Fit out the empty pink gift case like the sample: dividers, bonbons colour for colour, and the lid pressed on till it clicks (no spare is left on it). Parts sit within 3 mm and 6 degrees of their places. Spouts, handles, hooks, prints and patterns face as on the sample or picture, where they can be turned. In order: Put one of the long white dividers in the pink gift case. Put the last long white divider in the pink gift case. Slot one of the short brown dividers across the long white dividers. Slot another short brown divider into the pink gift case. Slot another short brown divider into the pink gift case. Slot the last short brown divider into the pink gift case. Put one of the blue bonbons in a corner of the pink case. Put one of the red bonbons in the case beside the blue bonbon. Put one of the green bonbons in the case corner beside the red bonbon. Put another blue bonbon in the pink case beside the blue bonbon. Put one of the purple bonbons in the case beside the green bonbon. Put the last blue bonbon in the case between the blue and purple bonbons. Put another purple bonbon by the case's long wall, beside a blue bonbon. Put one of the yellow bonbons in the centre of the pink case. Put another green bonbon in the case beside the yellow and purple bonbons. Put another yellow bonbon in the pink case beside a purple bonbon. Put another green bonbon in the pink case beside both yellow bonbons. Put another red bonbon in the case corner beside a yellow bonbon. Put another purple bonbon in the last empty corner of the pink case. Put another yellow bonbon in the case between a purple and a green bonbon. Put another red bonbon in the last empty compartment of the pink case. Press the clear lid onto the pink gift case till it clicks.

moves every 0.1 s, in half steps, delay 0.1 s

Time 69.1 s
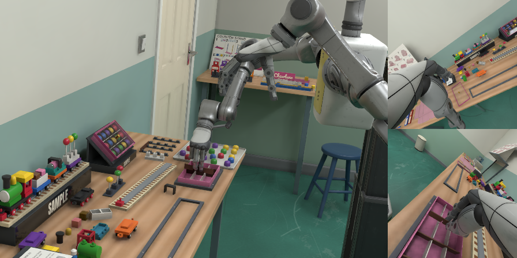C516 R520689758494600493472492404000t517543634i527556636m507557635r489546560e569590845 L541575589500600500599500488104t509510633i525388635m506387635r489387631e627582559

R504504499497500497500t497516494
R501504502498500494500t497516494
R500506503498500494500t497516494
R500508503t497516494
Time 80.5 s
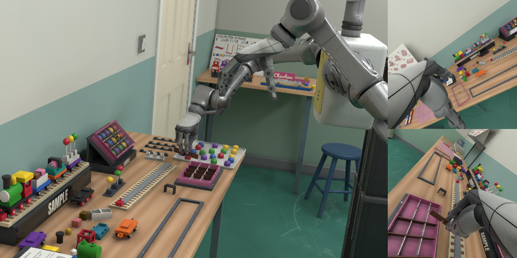C516 R509676763496600494453493412000t517543634i526556635m506555635r489546560e574591848 L540575589501600500599499488104t509510633i525388635m506387635r489387631e627582559

R542504435500464500500t499515494e450474469
R539508441499466498500t499515494e453482466
R531524456499476498500t499515494
R521540472500486500500t499515495
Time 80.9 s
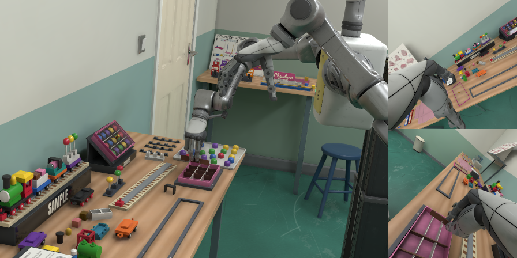C516 R517679751497600494475493404000t517543634i526556635m506555635r489546560e566588842 L540575588501600500599499488104t509510633i525388635m506387635r489387631e627582559

R512544487500494500500t499515495
R506538498t498515494
R504522502t498515494
R503506500t498515494
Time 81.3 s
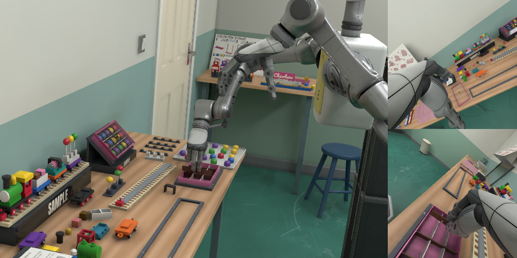C516 R518687749498600494477493403000t517543634i526556635m506555635r489546560e565594839 L540575589501600500599499488104t509510633i525388635m506387635r489387631e627582559

Rt498515494
Rt498515494
Rt498515494
Rt498515494
R503498503t498515495
Rt498515495
R503498503t498515494
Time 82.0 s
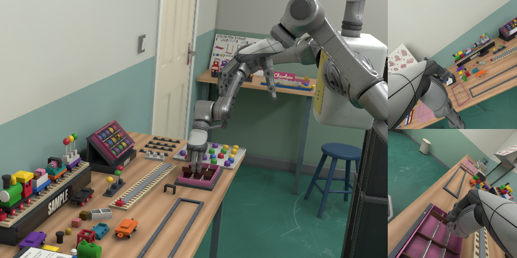C516 R518687749498600494477493403000t517543634i526556635m506555635r489546560e565594840 L540575589501600500599499488104t509510633i525388635m506387635r489387631e627582559

Rt498515494
Rt498515494
Rt497515494
R503500500498496501500t497515494
R502502499498492504500t497515494
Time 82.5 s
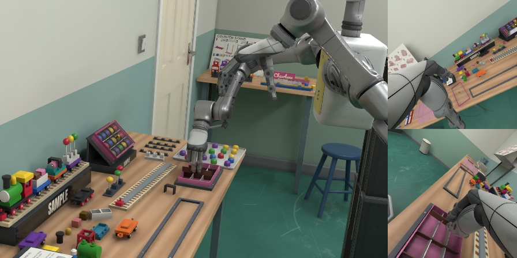C516 R518687749498600493478493403000t517543634i526556635m506555635r489546560e565593839 L540575589501600500599500488104t509510633i525388635m506387635r489387631e627582559

R499504498498492507500t497515494
R502506499t497515494
R506506500t497515494
R507504502t497515495
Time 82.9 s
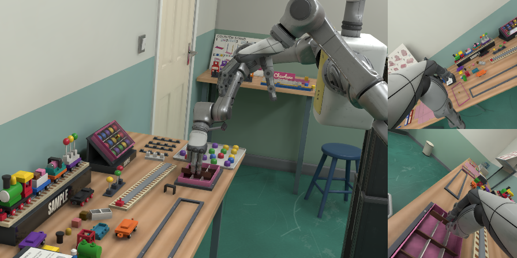C516 R518689749495600492482492402000t517543634i526556635m506555635r489546560e564593839 L540575589501600500599499488104t509510633i525388635m506387635r489387631e627582559

R506504500499498498500t497515495
R503504500498498494500t497515494
R500506500498500494500t497515494
R498508501499502496500t497515494
